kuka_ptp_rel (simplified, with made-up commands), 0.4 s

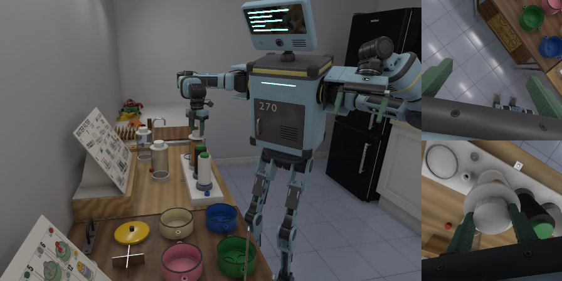R joints 99 73 -90 132 -92 89 59, 329 -314 237, -1 0 -100, 0 100 0, 49. L joints 80 71 -27 122 -93 110 -138, 395 392 456, 44 -1 -90, 0 -100 1, 110. Torso joints 500. Base. Camera 1313 535 654, -75 -58 -33, -62 79 1

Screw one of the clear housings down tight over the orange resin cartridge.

R: PTP_REL {A1 0.99, A2 0.11, A3 -1.54, A4 -0.26, A5 0.09, A6 -0.71, A7 18.86}
R: GRIP(42.9)
L: PTP_REL {A1 -0.20, A2 -0.05, A3 -0.15, A4 -0.02, A5 -0.13, A6 -0.11, A7 0.00}
